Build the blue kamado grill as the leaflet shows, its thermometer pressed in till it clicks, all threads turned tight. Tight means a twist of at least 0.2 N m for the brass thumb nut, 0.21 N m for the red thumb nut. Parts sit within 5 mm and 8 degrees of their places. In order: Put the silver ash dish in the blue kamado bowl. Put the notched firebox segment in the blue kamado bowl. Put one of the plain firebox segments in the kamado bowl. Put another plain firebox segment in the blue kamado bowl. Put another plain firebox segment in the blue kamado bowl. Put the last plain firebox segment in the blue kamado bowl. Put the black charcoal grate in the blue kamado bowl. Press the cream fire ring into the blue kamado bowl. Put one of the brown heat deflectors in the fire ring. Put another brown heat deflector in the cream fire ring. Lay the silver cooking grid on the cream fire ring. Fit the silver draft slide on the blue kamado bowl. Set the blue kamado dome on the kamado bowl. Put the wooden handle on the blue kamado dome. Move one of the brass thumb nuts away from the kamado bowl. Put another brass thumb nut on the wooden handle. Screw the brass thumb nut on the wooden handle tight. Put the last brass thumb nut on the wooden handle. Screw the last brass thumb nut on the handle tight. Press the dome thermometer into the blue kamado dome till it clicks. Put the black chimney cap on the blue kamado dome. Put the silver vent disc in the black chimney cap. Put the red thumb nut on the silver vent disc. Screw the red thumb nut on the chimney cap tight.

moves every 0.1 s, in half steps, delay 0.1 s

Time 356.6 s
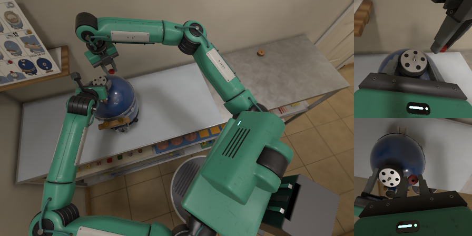C566 R421649375500600500578500562027e510617389 L411657370495550586600500506073e406647230

R444486473502486502500
R472490488500492502500
R492494496
R502498500
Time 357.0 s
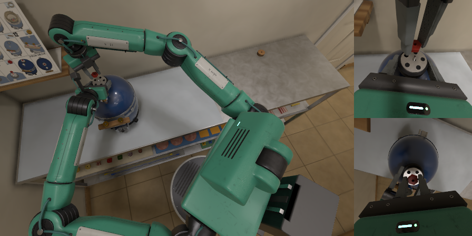C566 R407646369500600500571500570027e497616375 L411657370495550586600500506073e406647230

hold
hold
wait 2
R506498500 L504496500
R508498500
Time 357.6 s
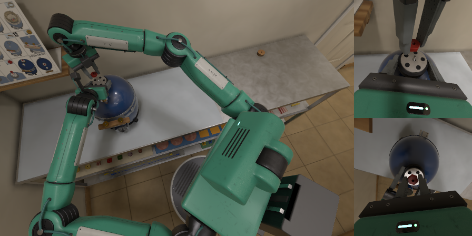C566 R407646369500600500571500570027e497616375 L411657370495550586600500506073e406647230

R506498500
hold
hold
R508502492
R512506486502500500500
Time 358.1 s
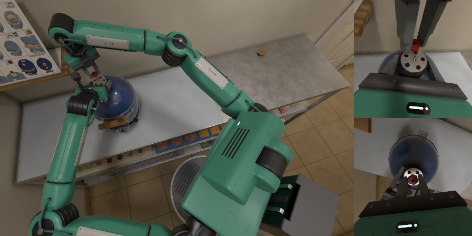C566 R407646369500600500571500570027e498616375 L411657370495550586600500506073e406647230

R514508486
R512508488
R508508494
R504506498
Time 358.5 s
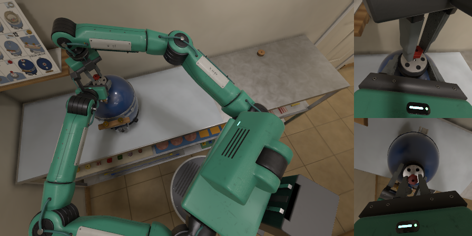C566 R409648367500600501571500570027e499617378 L411657370495550586600500506073e406647230

hold
hold
hold
R504500498500520500500
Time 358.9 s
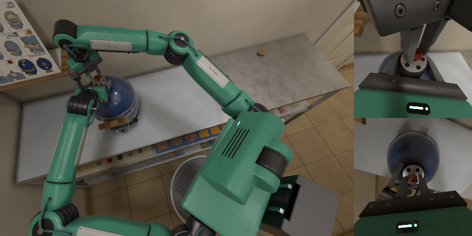C566 R409649367500600501571500570027e499617378 L411657370495550586600500506073e406647230

R504502498500558500500
R504504498500584500500
R504504498498594500500
R502500498498594500500
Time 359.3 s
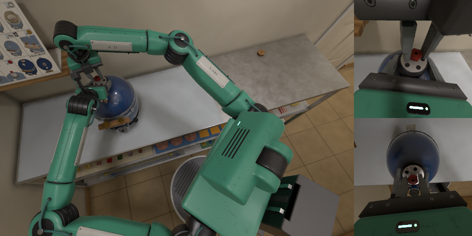C566 R409650367500600501595500532027e499617378 L411657370495550586600500506073e406647230

R504498498500594500500
R504500498500594500500
R504502498500594500500
R504504498500594500500
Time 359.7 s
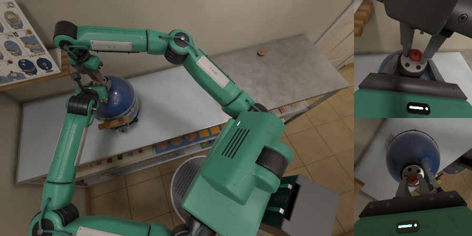C566 R409650367500600500593500464027e500616378 L411656370495550586600500506073e406647230

R502504498500594502500
R502504498500594502500
R504502498500594500500
R504500498500594500500
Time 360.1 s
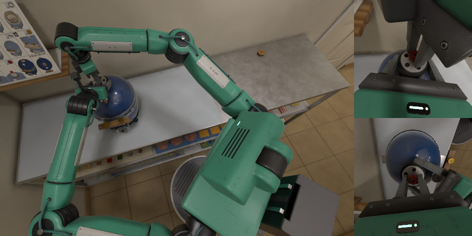C566 R409651367500600501548501412027e500616378 L411657370495550586600500506073e406647230

R504502498500594500500
R504502498500594500500
R504504498498594500500
R504504498498594500500
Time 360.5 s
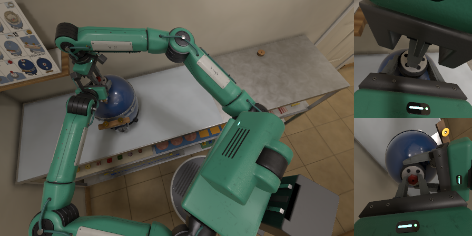C566 R409651367500600501480501402027e501614378 L411657370495550586600500506073e406647230

R504504498500594500500
R502502498500594500500
R502504498498594500500
R502504498498594500500
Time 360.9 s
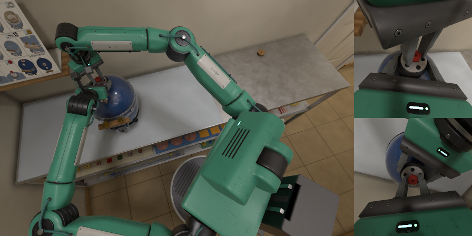C566 R409651367500600501422500438027e501613377 L411657370495551586600500506073e406647230

R502504498500594500500
R502502498500594500500
R502504498498594500500
R502504498498594502500
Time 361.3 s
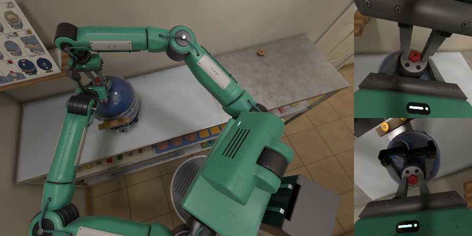C566 R409652367500600501400500502027e501611376 L411657370495550586600500506073e406647230

R504504498500594502500
R504504498500594500500
R502504498498594500500
R502502498498592500500
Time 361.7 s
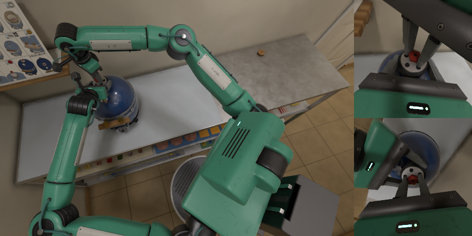C566 R409652367500600501425500566027e502609375 L411657370495550586600500506073e406647230

R502502498500566502500
R502502498500530502500
hold
hold
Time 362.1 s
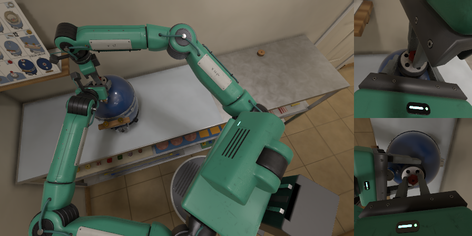C566 R409652367500600501456500590027e502608375 L411657370495550586600500506073e406647230

R504500498500452500513
R504500498500406500500
R504498500500388500500
R504498502500388500500
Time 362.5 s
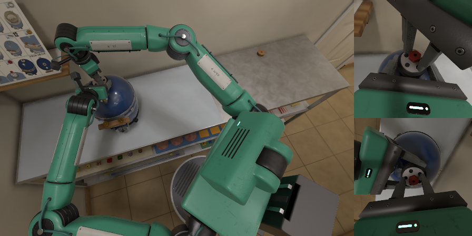C566 R409652367501600500422500562040e502609375 L411656370495550586600500506073e406647230

R504496500500388502500
R504496500500388502500
R504496500500388500500
R502498498500388500500
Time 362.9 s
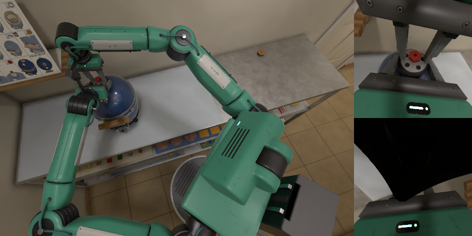C566 R409651367500600500401500484040e502612377 L411656370495550586600500506073e406647230

R502498498502388500500
R504498498502388500500
R504498498500388500500
R504498500500390500500
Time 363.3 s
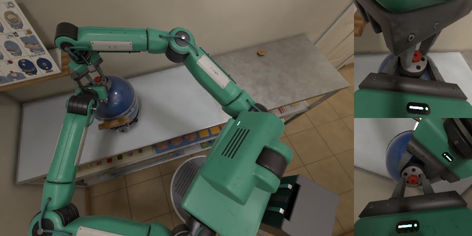C566 R409651367500600501445501416040e501614378 L411657370495550586600500506073e406647230

R502498500500390500500
R504498498500388500500
R504498498500388500500e494506496
R504498500500388500500
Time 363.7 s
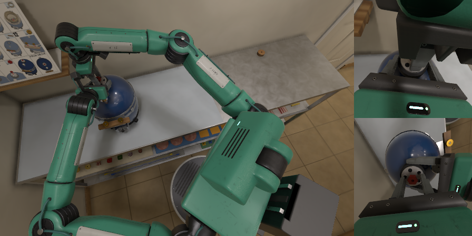C566 R409651367500600500524500403040e500617379 L411657370495550586600500506073e406647230

R502498498500388500500
R502500498500388500500
R502498500500388500500
R504498500500388500500
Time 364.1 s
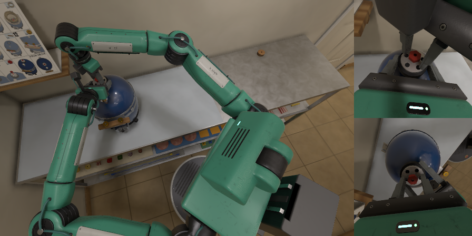C566 R409651367500600500588500452040e500618379 L411657370495550586600500506073e406647230

R504498498500388500500
R504498498500388500500
R504498498500388500500
R504498500500396500500
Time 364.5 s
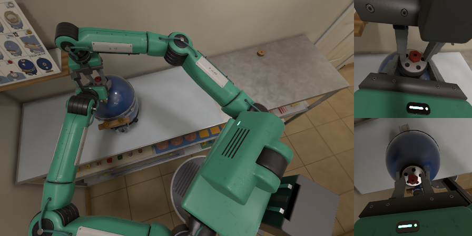C566 R409651367500600500597500523040e499620379 L411657370495550586600500506073e406647230

R504498500500434500500
hold
hold
hold
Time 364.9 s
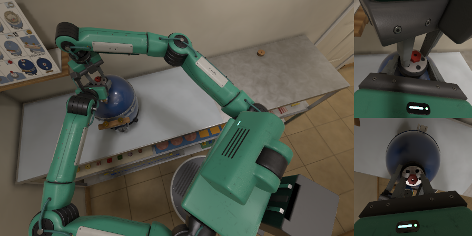C566 R409651367500600500574500567040e499621379 L411657370495550586600500506073e406647230

R502498498500546500460
R502498498500592502500
R504498498500612502500
R504498500500614500500e498490492
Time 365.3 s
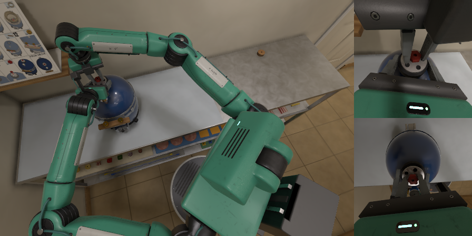C566 R409651367500600500592500539027e499620379 L411657370495550586600500506073e406647230

R504498500500614500500
R504498500500612500500
R504498498500612500500
R504498500500614500500
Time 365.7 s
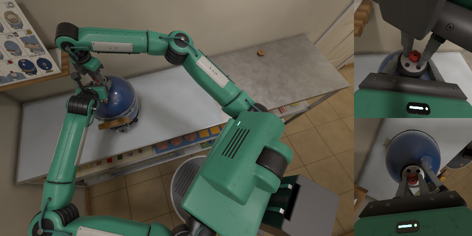C566 R409652367500600500586500449026e500618379 L411657370495550586600500506073e406647230

R504498498500614500500
R504496498500612500500
R504496498500612500500
R504498498500614500500
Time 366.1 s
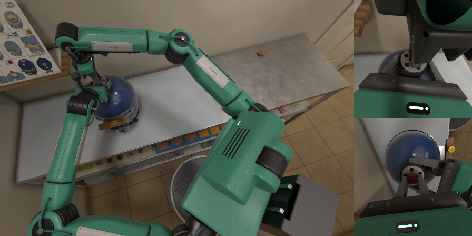C566 R409651367500600500519500402026e500617379 L411656370495550586600500506073e406647230

R504498498500614500500
R504498498500612500500
R504498498498612500500
R504496498498614500500e498488488
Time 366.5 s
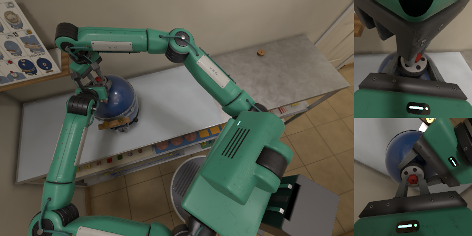C566 R409652367500600501440501420026e500615378 L411657370495550586600500506073e406647230

R504496498500614500500
R504496496500608500500
R504498496500582500500
R504498498498554500500
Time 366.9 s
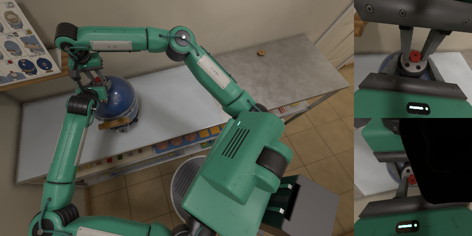C566 R409651367500600501401500488026e501612377 L411656370495550586600500506073e406647230

R504498498498540500500
R504496498500536500500
R504496498500536500500
R504498496500542502500
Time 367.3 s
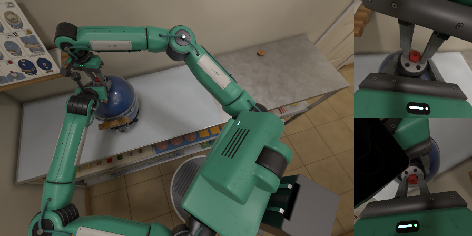C566 R409651367500600501402500518026e501611376 L411656370495550586600500506073e406647230

R504498498500568502500
R504498498498596500500
R504496498498610500500
R502496498500604502500
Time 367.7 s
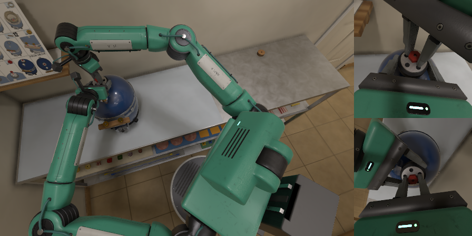C566 R409652367500600500427500568026e502610376 L411657370495550586600500506073e406647230

R504496498500566502500
R504498498500526500500
hold
hold
